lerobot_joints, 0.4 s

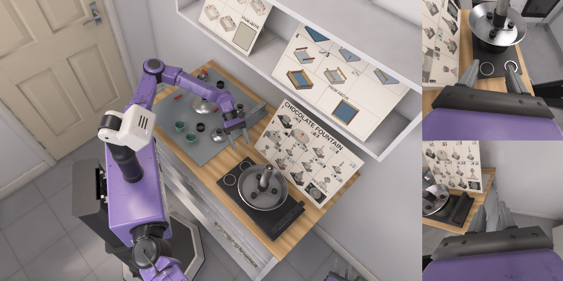R joints 111 65 64 65 135 66 -88, 660 -404 255, 55 65 -53, 76 -65 0, 31. L joints 98 75 74 114 117 52 -72, 487 175 160, 19 -76 -62, -97 -24 0, 59. Torso joints 779. Base. Camera 200 -490 1325, 12 52 -85, 98 -22 0
{"right_j1.pos": 110.9, "right_j2.pos": 64.9, "right_j3.pos": 64.1, "right_j4.pos": 65.1, "right_j5.pos": 135.5, "right_j6.pos": 66.4, "right_j7.pos": -87.9, "right_grip.pos": 33, "left_j1.pos": 98.0, "left_j2.pos": 75.2, "left_j3.pos": 73.7, "left_j4.pos": 114.4, "left_j5.pos": 117.0, "left_j6.pos": 51.9, "left_j7.pos": -71.9, "left_grip.pos": 63, "t1.pos": 778.7, "forward.pos": 0.0, "left.pos": 0.0, "turn_left.pos": 0.0}

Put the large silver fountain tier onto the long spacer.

{"right_j1.pos": 110.9, "right_j2.pos": 64.9, "right_j3.pos": 64.1, "right_j4.pos": 65.0, "right_j5.pos": 135.5, "right_j6.pos": 66.3, "right_j7.pos": -87.9, "right_grip.pos": 33, "left_j1.pos": 99.7, "left_j2.pos": 96.9, "left_j3.pos": 71.9, "left_j4.pos": 116.1, "left_j5.pos": 112.5, "left_j6.pos": 62.4, "left_j7.pos": -81.5, "left_grip.pos": 63, "t1.pos": 778.7, "forward.pos": 0.1, "left.pos": 0.0, "turn_left.pos": 0.0}
